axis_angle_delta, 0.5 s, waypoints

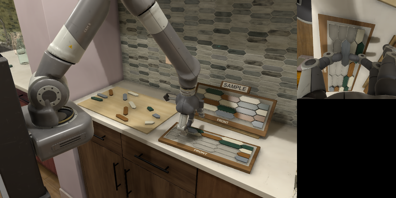R 535 -179 52, 9 4 -100, 92 38 10, 16, tips 0 -24 158, 30 111 168, 0 16 160, -30 113 167. Base. Camera -142 -779 620, 56 71 -43, 78 -63 -3

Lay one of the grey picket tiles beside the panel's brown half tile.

position: 4.1 -13.5 -0.2; rotation: -0.05 -0.21 -0.98 5.0; gripper: 0.1; thumb: 0.0 0.2 -0.1; index: 0.0 0.0 0.0; middle: 0.0 -0.3 -0.2; ring: 0.0 0.3 -0.2
base: 0.0 0.0 0.1
